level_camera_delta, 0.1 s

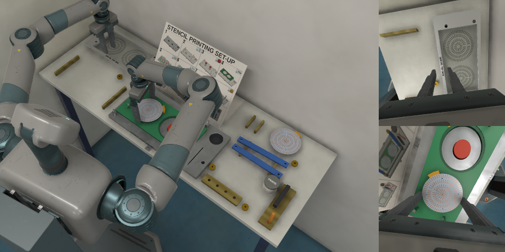R -190 1294 979, 1 100 -1, -41 0 -91, 127. L -374 1229 1284, -1 100 0, 62 0 78, 38. Base. Camera 1339, 0 83 56, 100 0 0

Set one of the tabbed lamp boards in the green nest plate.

R501506500500500500495 L500500500 B500500500
